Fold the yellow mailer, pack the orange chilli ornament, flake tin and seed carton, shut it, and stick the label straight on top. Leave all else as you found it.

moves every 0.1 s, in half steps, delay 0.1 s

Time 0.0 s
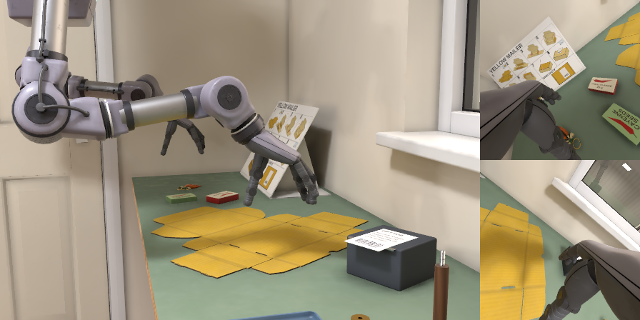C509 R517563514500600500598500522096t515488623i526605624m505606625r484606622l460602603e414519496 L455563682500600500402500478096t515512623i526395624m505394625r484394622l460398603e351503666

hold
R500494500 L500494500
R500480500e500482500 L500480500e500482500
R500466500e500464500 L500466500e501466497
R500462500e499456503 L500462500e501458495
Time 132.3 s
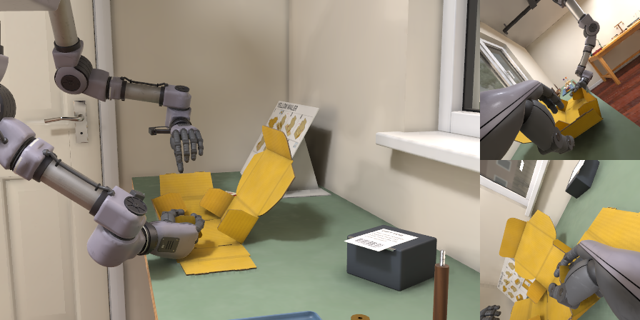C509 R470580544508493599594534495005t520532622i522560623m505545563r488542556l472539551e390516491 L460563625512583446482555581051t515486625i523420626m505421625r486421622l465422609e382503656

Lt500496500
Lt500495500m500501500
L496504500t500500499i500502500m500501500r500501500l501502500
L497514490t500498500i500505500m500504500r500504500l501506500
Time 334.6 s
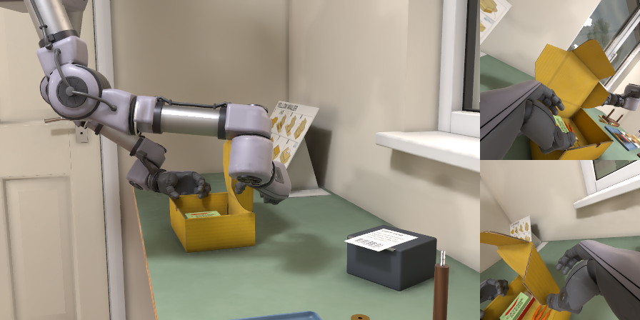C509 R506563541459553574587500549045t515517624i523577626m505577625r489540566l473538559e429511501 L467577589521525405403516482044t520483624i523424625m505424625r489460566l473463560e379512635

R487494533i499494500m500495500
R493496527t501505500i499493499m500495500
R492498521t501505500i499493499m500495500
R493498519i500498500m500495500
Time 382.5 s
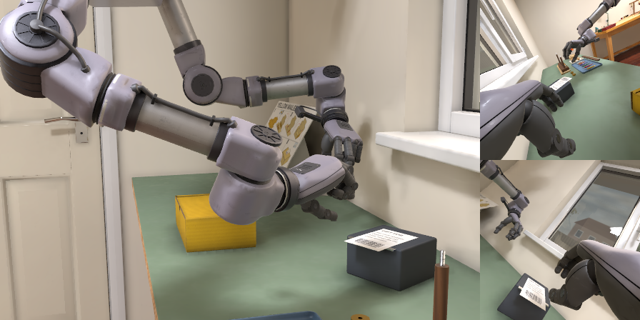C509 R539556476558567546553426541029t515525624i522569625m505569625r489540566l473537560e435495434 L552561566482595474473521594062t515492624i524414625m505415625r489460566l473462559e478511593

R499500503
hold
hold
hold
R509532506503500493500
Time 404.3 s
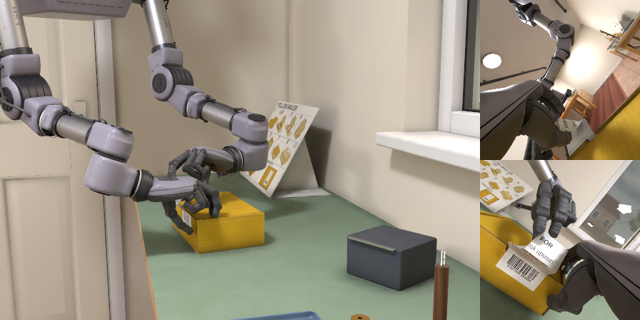C509 R478579538549586516581448529047t515516624i523577625m505579624r489540566l473538559e381515566 L467566554458563435567570524035t515478625i523428626m505428625r489460566l473462560e455511634

hold
hold
Rm500498502
hold
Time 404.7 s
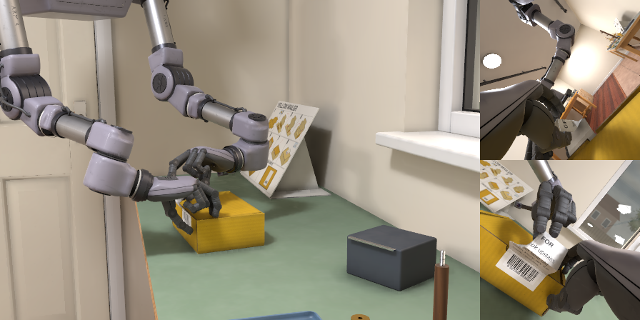C509 R478579538549586516580448529047t515516624i523577625m505578625r489540566l473538559e380515566 L467566554458563435567570524036t515479624i523428626m505428625r489460566l473462560e455511634

Lt501502501i500498500m500498500
L505494509t501504501i500497500m500497500
L508486516
L510484520t500503500
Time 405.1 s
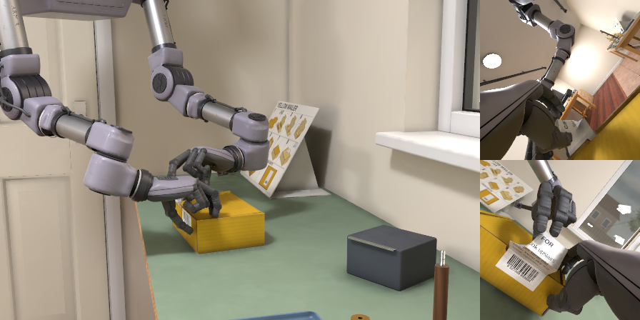C509 R478579537549585516580448529047t515516624i523577625m505578625r489540566l473538559e380515566 L467565554458563435567570524039t515481624i523427626m505426625r489460566l473462560e455511634

L510484517
Rm500497502 L513484518
L512482521
L511482519t500499500
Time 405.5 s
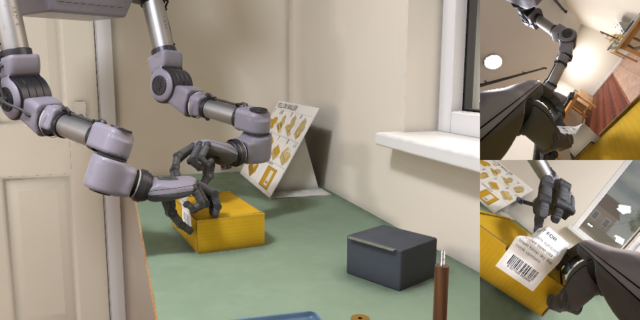C509 R478579538549585516580448529047t515516624i523577625m505578625r489540566l473538559e380515566 L469562557458563435567570524043t515483624i523425626m505425625r489460566l473462560e454512638

L510484517
L510484517
L511484519t500499500
L511484519
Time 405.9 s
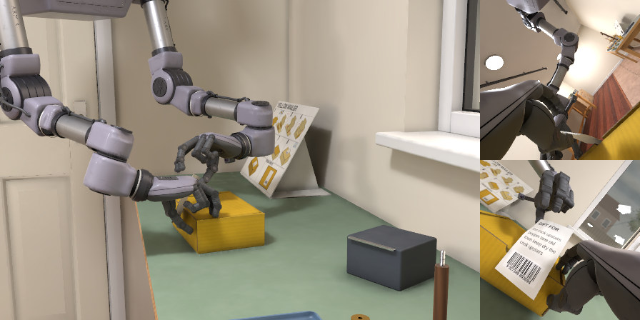C509 R478579538549585516580448529047t515516624i523577625m505578625r489540566l473538559e380515566 L472559561458563435567570524043t515483624i523425626m505425625r489460566l473462560e454513642

L510484517t499499500
L507490512t499499500
Lt499499500
Lt500499500
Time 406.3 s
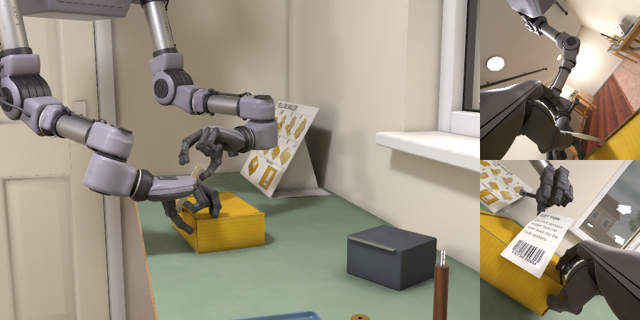C509 R478579538549585516580448529047t515516624i523577625m505578625r489540566l473538559e380515566 L474556564458563435567570524042t515482624i523425626m505425625r489460566l473462560e454513645

hold
hold
L497484499
L497468499
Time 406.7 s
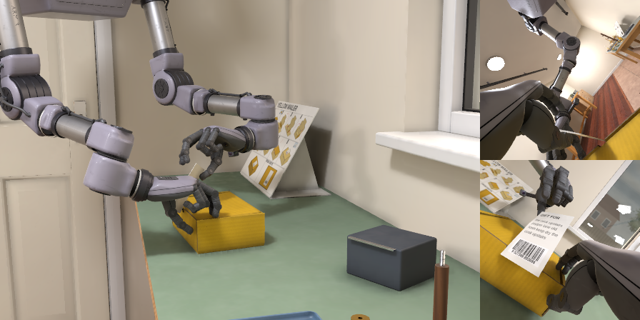C509 R478579538549585516580448529047t515516624i523577625m505578625r489540566l473538559e380515566 L474556564458563435567570524041t515481624i523425626m505425625r489460566l473462560e454513645

L500464500502498503500
L504472502506494506500
L511486503509490511500
L518496506511486514500t501500500
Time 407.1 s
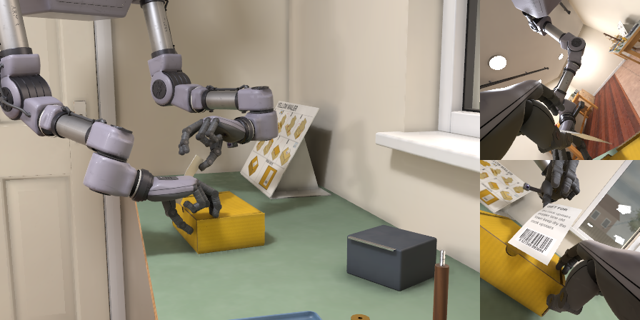C509 R478579538549585516580448529047t515516624i523577625m505578625r489540566l473538559e380515566 L474549564458564435566571527041t515481624i523425626m505425625r489460566l473462560e452514647

L522502505513482518500
L523504507513482518500t501501500
L523506507513482518500
L525506506514480520500
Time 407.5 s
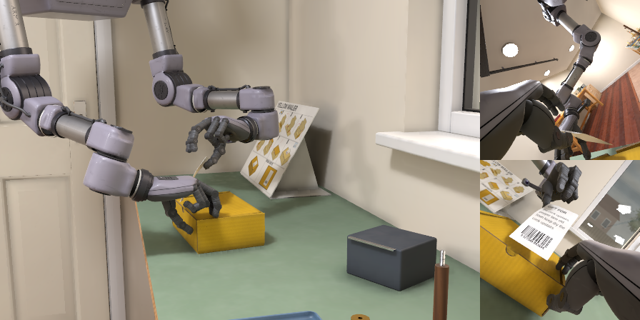C509 R478579538549585516580448529047t515516624i523577625m505578626r489540566l473538559e380515566 L478549565458565436553574540041t515481624i523425626m505425625r489460566l473462560e453514651

Rm500498501 L525506506514480520500
L523506507514480520500t499500500
L523506507514480520500
L523506507514480520500
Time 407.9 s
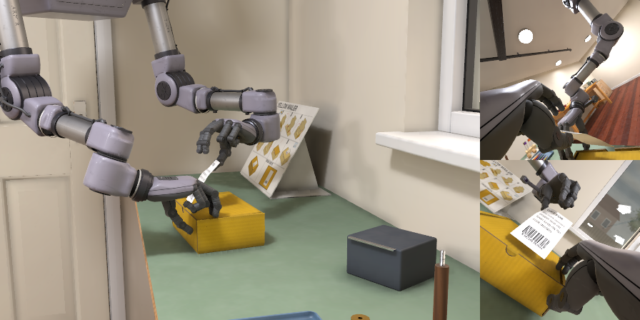C509 R478579538549585516580448529047t515516624i523577625m505578625r489540566l473538559e380515566 L483550566457565437537576554042t516482624i523425626m505425625r489460566l473462560e454514654

L524506504513482518500
Rm500497501 L522506505512482516500
L515504505509488511500
hold
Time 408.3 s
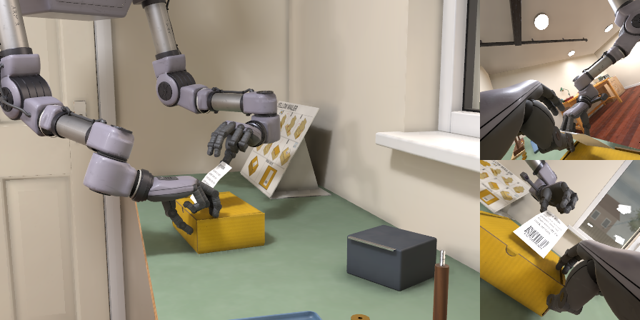C509 R478579538549585516580448529047t515516624i523577625m505578625r489540566l473538559e380515566 L487552567457565438519574565042t515482624i523425626m505425625r489460566l473462560e455514658

hold
Rm500497502
Lt500499500
L500500500
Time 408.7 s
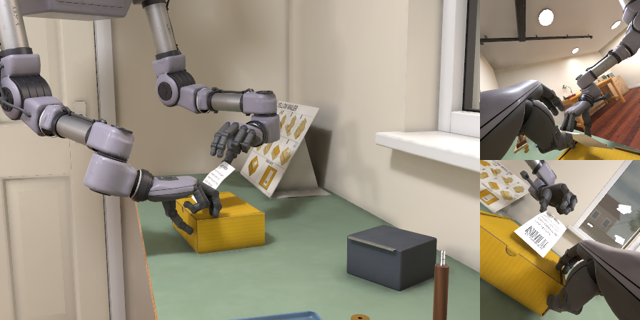C509 R478579538549586516580448529047t515516624i523577625m505578625r489540566l473538559e381515566 L488552567457566438516573566042t515482624i523425626m505425625r489460566l473462560e455514658

hold
Rm500496502 L499500498
hold
hold
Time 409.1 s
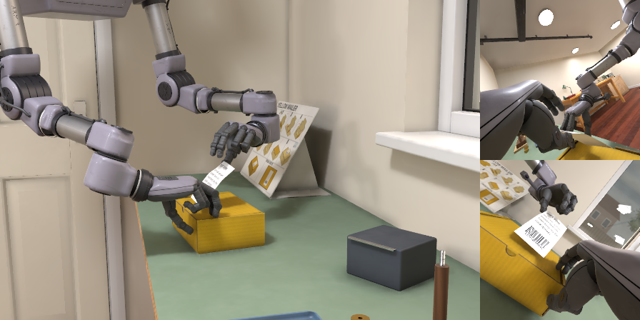C509 R478579538549585516580448529047t515516624i523577625m505578625r489540566l473538559e380515566 L488552567457566438516573566041t515481624i523425626m505425625r489460566l473462560e454514658

hold
hold
L499510503492500502500
L498520501483498503500t501500500
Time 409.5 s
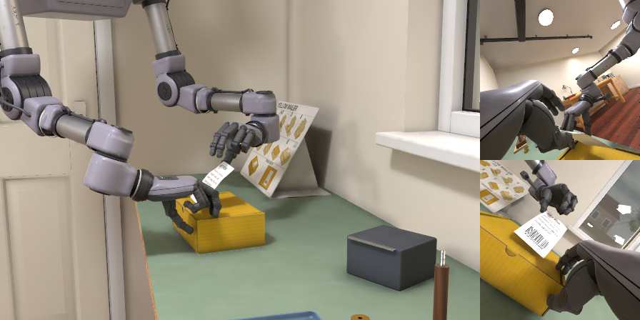C509 R478579538549585516580448529047t515516624i523577625m505578625r489540566l473538559e380515566 L488552567457566438516573566041t515481624i523425626m505425625r489460566l473462560e454514658

L498522501
Rm500497501 L501518502494500501500
L507518503t500501500
L512520504499500503500
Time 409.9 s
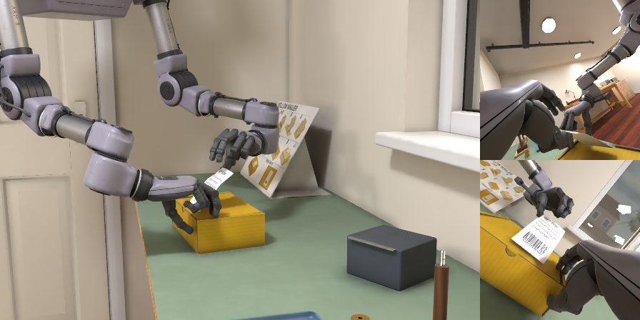C509 R478579538549585516580448529047t515516624i523577625m505578626r489540566l473538559e380515566 L487555567456560433514578560041t516481624i523425626m505425625r489460566l473462560e457514657

L513520506499500505500
L516522507498500508500
L514522508498500508500t499500500
L513522506498500508500
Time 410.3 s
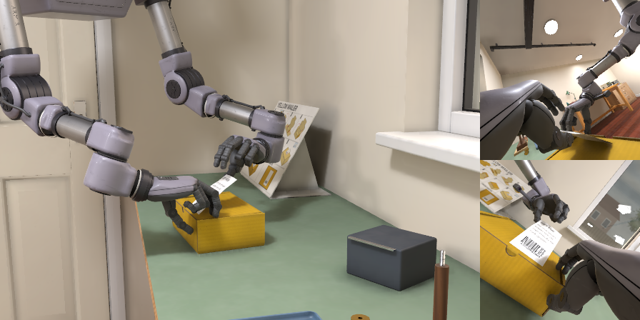C509 R478579538549585516580448529047t515516624i523577625m505578625r489540566l473538559e380515566 L490559568454557432511580559042t516482624i523425626m505425625r489460566l473462560e462513655

L510524505497500507500
L511524503497500507500
L509522504498500508500
L507518503498500508500
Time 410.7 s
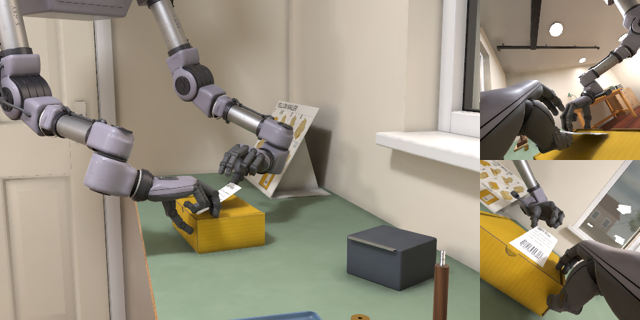C509 R478579538549585516580448529047t515516624i523577625m505578625r489540566l473538559e380515566 L492564568451553431507582557042t515482624i523425626m505425625r489460566l473462560e469510650

L504512502
L501504502
hold
hold
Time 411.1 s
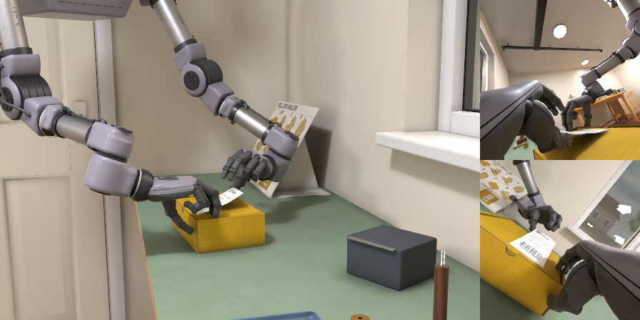C509 R478579538549585516580448529047t515516624i523577625m505578625r489540566l473538559e380515566 L493566569449550430504583556042t515482624i523425626m505425625r489460566l473462560e474507646

Rm500496501
hold
hold
R496498500 Lt501499500
R493482500t500502500i500499500m500498501
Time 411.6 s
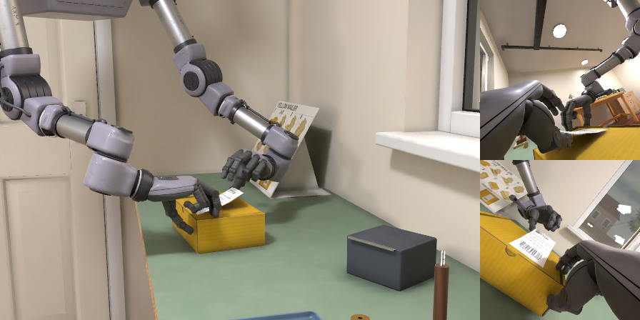C509 R478579538549586516580448529047t515516624i523577625m505578625r489540566l473538559e381515566 L493566569449550430504582557042t515482624i523425626m505425625r489460566l473462560e474507646

R486466497501500502500t500505500i500495500m500499499
R481458495502500499500t500508500i499492500m500502499
R482462501503498493500t500511500i499490500
R493470511506500487500t500511500i499489500
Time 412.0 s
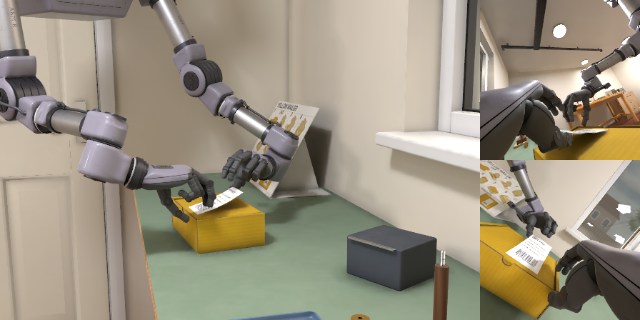C509 R475572537549586517581448529038t515521624i523572625m505577625r489540566l473538559e377516569 L493566569449550430504582557041t516481624i523425626m505425625r489460566l473462560e474507646

R496476516507500484500t500510500i499490500m500501500
R497478518506500482500t500501500i500499500m500497500 Lt499500500
R498482520506500482500t501501499i500500499m500494499r500500498l500500498
R501486521506500482500t501500500i500498500m500497500r500500501l500500501
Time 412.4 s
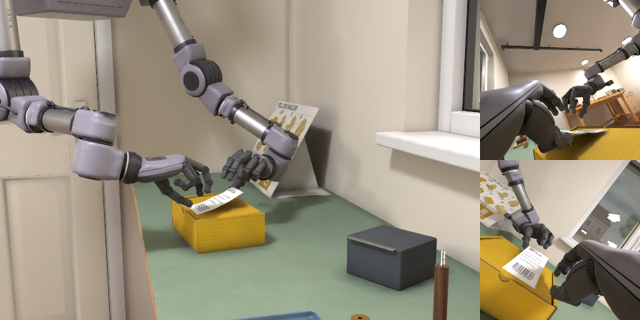C509 R475567541558579520574438527024t515530624i522563625m505576625r489540566l473538559e372516570 L493566569449550430504582557041t515481624i523425626m505425625r489460566l473462560e474507646

R500494523507500484500t500503500m500496500r500500501l500500501
R498500527507500484500m500494501l500500501
R500506531507500484500t500503500m500491500 Lt500501500
R501510532506500482500t500502500m500489500
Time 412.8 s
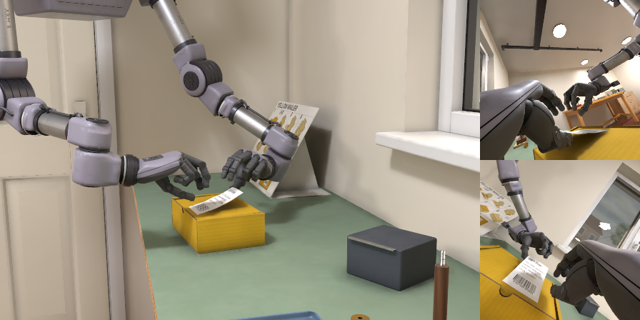C509 R475565546567571524567429524018t515532624i522560625m505570625r489540566l473538560e369516571 L493566569449550430504582557041t515481624i523425626m505425625r489460566l473462560e474507646

R502514534506500482500i500498500m500500499r500500499
R501514532505498485500t500503499i500497499m500501499r500500497l500500498
R500516531506498487500t500501500i500499500m500498500r500499500l500500499
R501516525504500488500i500501500m500496500r500500501l500500501
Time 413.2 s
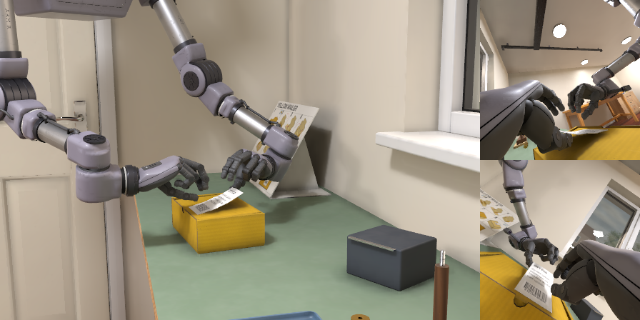C509 R475567553574562526558421521012t515535624i521558625m505566625r489540565l473538559e370516572 L493566569449550430504582557042t515482624i523425626m505425625r489460566l473462560e474507646

R501520518502500492500t500499501m500496501l500500501 Lt501500500
R502522511502500496500m500501500
R500524504t500503499i500498500m500499500r500500498l500500498
R498526504t499500500i500500501m500498500r500500499l500499500
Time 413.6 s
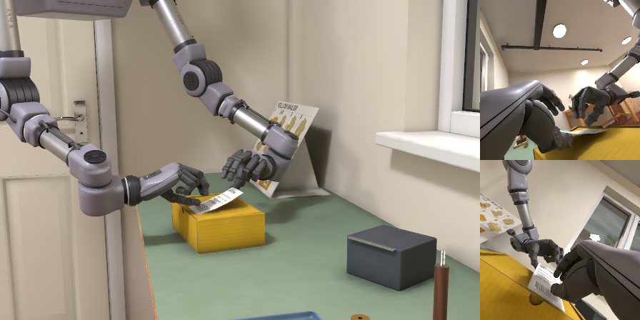C509 R476571556577557527554418519012t515534625i522559625m505562625r489540566l473538560e372516571 L493566569449550430504582557042t515482624i523425626m505425625r489460566l473462560e474507646

Rt500499500i500501500m500497500r500499500l500500501
R501506502i500501500r500500501l500500501
R499502510
R497502518
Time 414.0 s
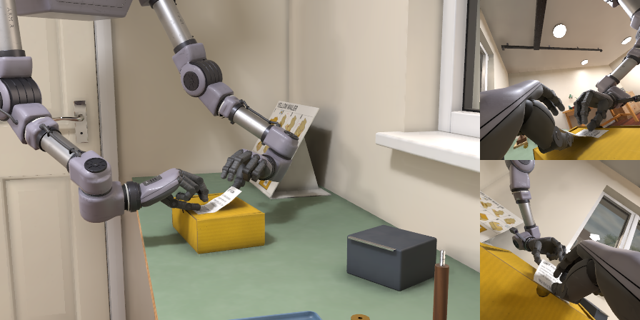C509 R476574557577557528554418519009t515536624i522560625m505560625r489540566l473537560e374516569 L493566569449550430504582557042t516482624i523425626m505425625r489460566l473462560e474507646

R496502524t500497501 Lt499499500
R500502523
R505502523t500496501
R508502521t500495501
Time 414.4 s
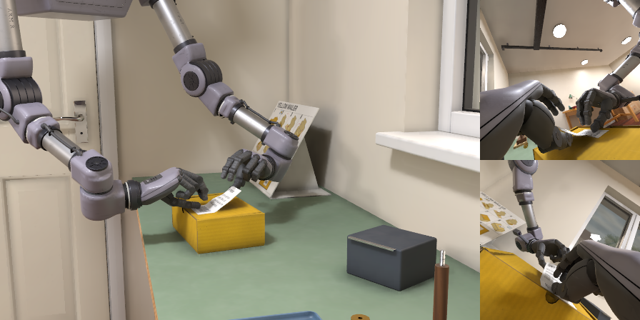C509 R475574561577557528554418519008t515536624i522560625m505560625r489540566l473537560e373516572 L493566569449550430504582557041t515481624i523425626m505425625r489460566l473462560e474507646

R511502519
R517502516t500494501
R519502516
R518502515t500493502
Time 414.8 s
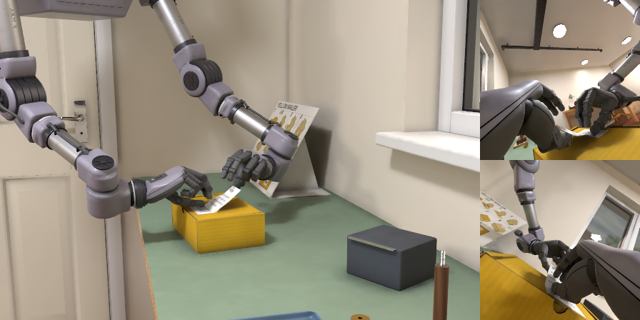C509 R478574564577557528554418519008t515536624i522560625m505560625r489540566l473537560e374516575 L493566569449550430504582557041t515481624i523425626m505425625r489460566l473462560e474507646

R513504511t500493502
Rt500492502
Lt501501500
R501502502t499491502
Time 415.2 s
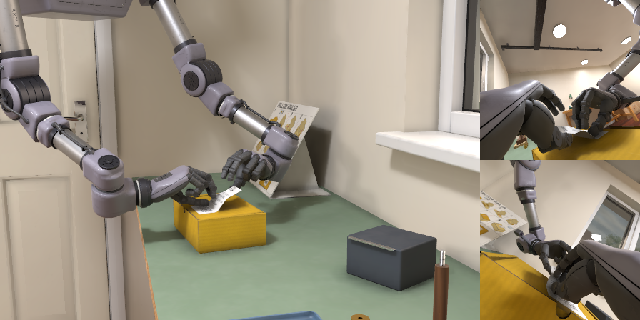C509 R480574566577557528554418519008t516537624i522560625m505560625r489540566l473537560e377516575 L493566569449550430504582557041t515481624i523425626m505425625r489460566l473462560e474507646

Rt499490502
hold
Rt499490502
R501504502t499489502
R501508502
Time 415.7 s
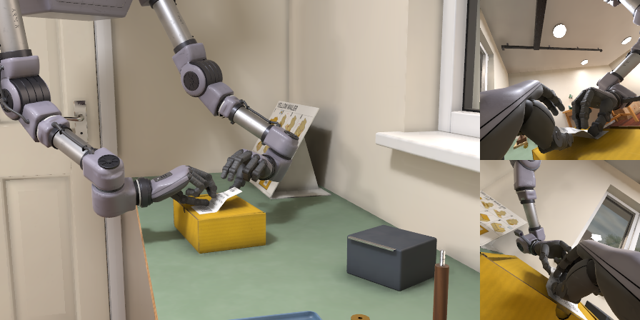C509 R480574566577557528554418519008t515536624i522560625m505560625r489540566l473537560e377516576 L493566569449550430504582557042t515482624i523425626m505425625r489460566l473462560e474507646

R501510502
Rt499488502 L507496503t499500500
R501508502t499486503 L510492505
L513488506
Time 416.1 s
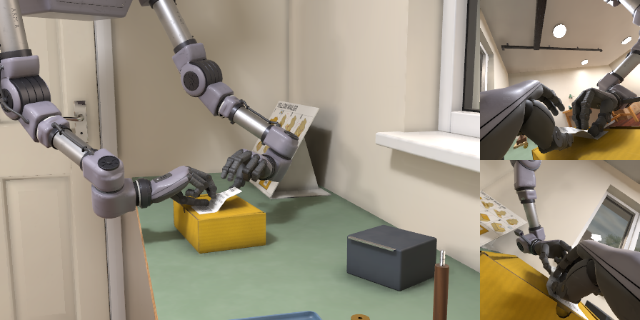C509 R480574566577557528554418519007t516538623i522560625m505560625r489540566l473537560e377516575 L493566569449550430504582557042t515482624i523425626m505425625r489460566l473462560e474507646

Rt498485503 L511490507t500499500
Rt498484503 L512488509
Rt497483503 L513488511
Rt497482503 L511488507
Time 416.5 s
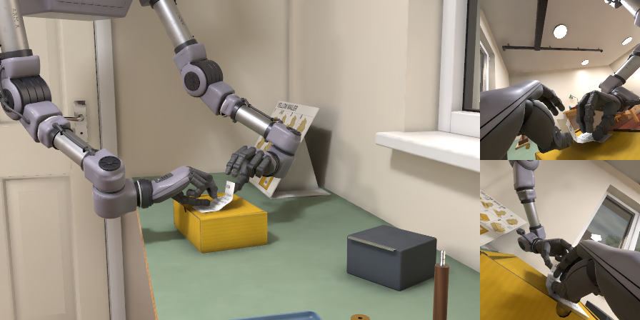C509 R480574566577557528554418519007t516538623i522560625m505560625r489540566l473537560e377516575 L496564570449550430504582556042t515482624i523425626m505425625r489460566l473462560e474507648

L511490507
Rt497481503 L513488506t500499499
Rt497480503 L511490507
L507494503t500501500
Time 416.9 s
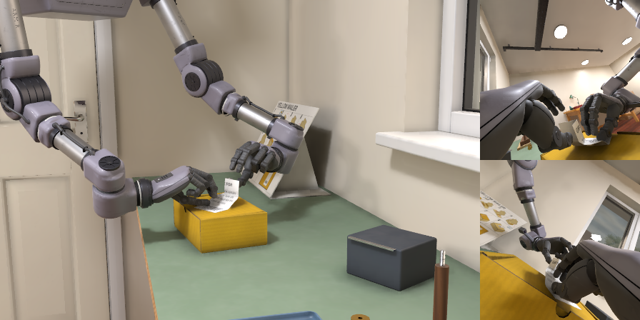C509 R480574566577557528554418519007t515537624i522560625m505560625r489540566l473537560e377516575 L498562571449550430504582557041t515481624i523425626m505425625r489460566l473462560e474507650

Rt497480503 L501498502
Rt497479503 Lt500501501
hold
Rt497479503
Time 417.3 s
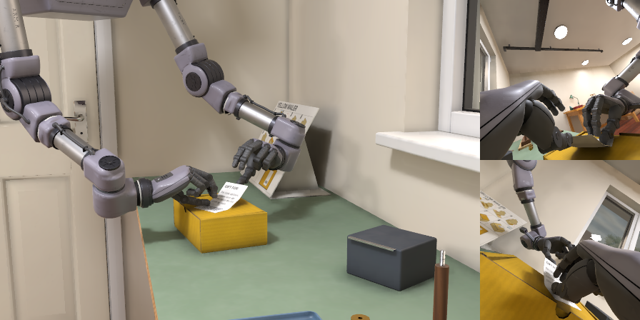C509 R480574566577557528554418519008t515536624i522560625m505560625r489540566l473537560e377516575 L499561572449550430504582557042t515482624i523425626m505425625r489460566l473462560e475507650

Rt497478503
hold
Lt500498500i500502500m500501500
Rt497477502 L499502505497494490500t500495500i499506500m500505500
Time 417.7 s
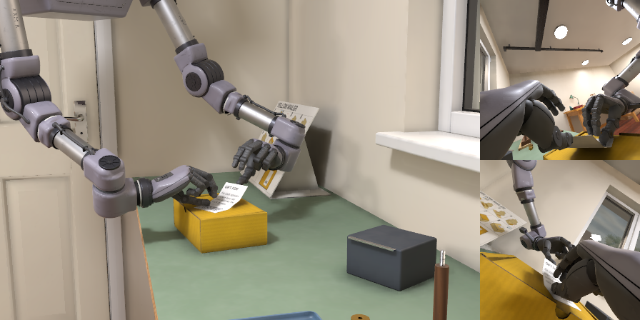C509 R480574566577557528554418519008t515536624i522560625m505560625r489540566l473537560e377516575 L499561572449550430504582557042t515482625i523425626m505425625r489460566l473462560e475507650

L496502509492488479500t500494500
R497510502498500501500 L495504515490484471500t500498500i500502500m500501500
Rt497476502 L497504514489484470500t500495499i500503499m500502499r500500498l500500498
L498504513489482470500t500499500i500501500m500501500r500500499l500500499
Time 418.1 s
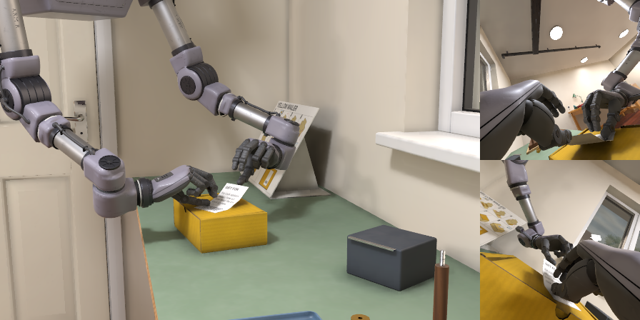C509 R481574566577557528554418519009t515536624i522560625m505560625r489540566l473537560e377516575 L499561573461553425511584553032t515477625i522430626m505429625r489460566l473462560e469510656

R496512500 L496504512489482470500t500495499i500503499m500503499r500500499l500500499
L496504512489484470500t500501500i500499500m500501500r500500501l500500501
L496506512488484468500i500499500
Rt496476502 L497506511486482469500t500502500
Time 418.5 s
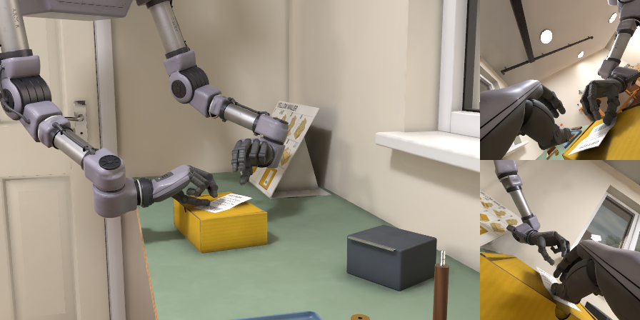C509 R481574566577557528554418519009t515535624i522560625m505560625r489540566l473537560e377516575 L500562575482553417523584549027t515474624i522433625m505431625r489460565l473462559e463512664

L496506512487482471500
Rt496475502 L495506510490484471500
L494508509491486473500
L492512502493490481500
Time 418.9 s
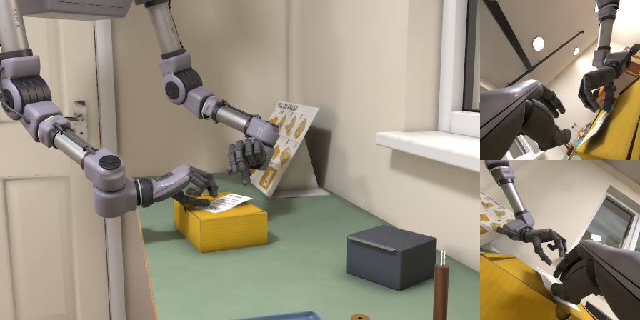C509 R481574566577557528554418519009t515535624i522560625m505560625r489540566l473537560e377516575 L500563577503547412536582545030t515476624i522431625m505431625r489460566l473462559e458513669

L488514496496494489500
L486516488
L483518484
L485518483
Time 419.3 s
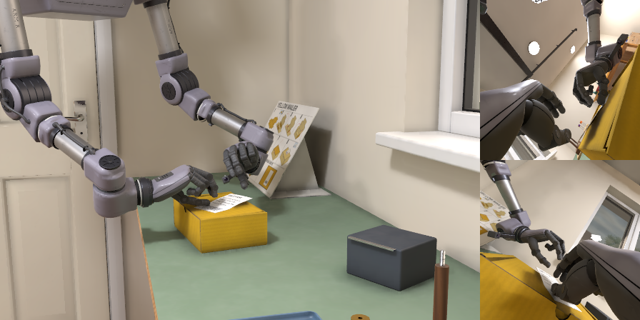C509 R481574566577557528554418519010t515535624i522560625m505560625r489540566l473537560e377516575 L499565577513543410542580544030t515476624i522431625m505431625r489460566l473462559e455514668

L485516486
L488512488
Rt497475503
L498502501500500500500
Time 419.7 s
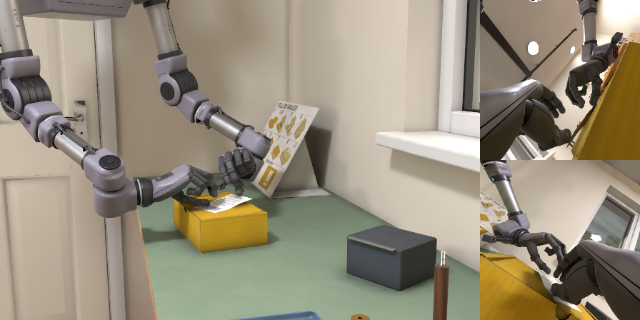C509 R481574566577557528554418519010t515535624i522560625m505560625r489540566l473537560e377516575 L496568573512543410541580544030t515476624i522431625m505431625r489460566l473462559e455514664

Li500501500
Lt500496500i500504500m500504500
Li500505500
Li500505500m500504500
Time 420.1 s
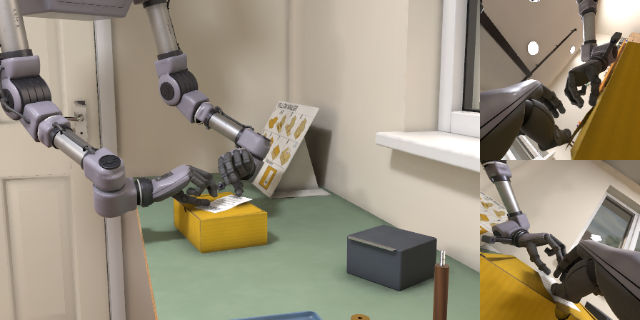C509 R481573566577557528554418519010t515535625i522560625m505560625r489540566l473537560e377516575 L496569574512542410541580544028t515475624i522432625m505431625r489460566l473462559e455514664

Lt500497500i500505500m500504500
Rt497475502 Lt500497500i500505500m500504500
Lt500497500i500505500m500504500
Lt500497500i499505500m500504500
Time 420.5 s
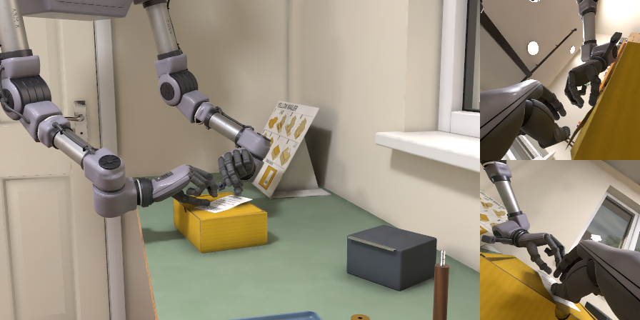C509 R481573566577557528554418519010t515535625i522560625m505560625r489540566l473537560e377516575 L496569574512542410541580544018t515471624i522438625m505437625r489460566l473462559e455514664

Rt496475501 Lt500497500i499505500m500504500
Lt500496500i499506500m500504500
Lt500496500i499506499m500504500
Lt500496500m500504500
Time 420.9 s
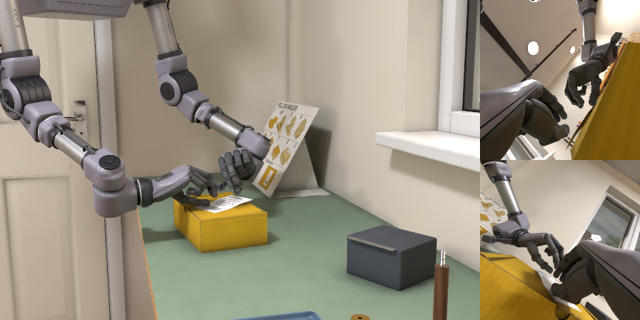C509 R481574566577557528554418519010t515535624i522560625m505560625r489540566l473537560e377516575 L496569574512543410541580544009t515467624i521444626m505442625r489460566l473462559e455514664

Rt497476503 Lt500496500i500503500m500504500
Lt500496500m500505500
Lt500496500m500504500
L499500498t500496500m500503500
